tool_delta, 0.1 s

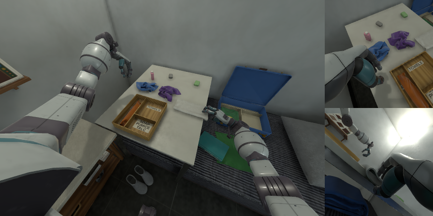R 352 688 548, -63 48 61, -47 -86 20, 36, tips 21 30 153, 30 86 154, 6 86 154. L -283 469 761, 7 85 -52, -49 -42 -76, 22, tips 21 -37 153, 30 -79 155, 6 -80 154. Base. Head 22 49. Camera 689, 0 75 66, 100 0 0

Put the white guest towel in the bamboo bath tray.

R499501497500500500494t500502500i500496500m500496500 L500500500500500500499t500501500i500500500m500500500 B500500500
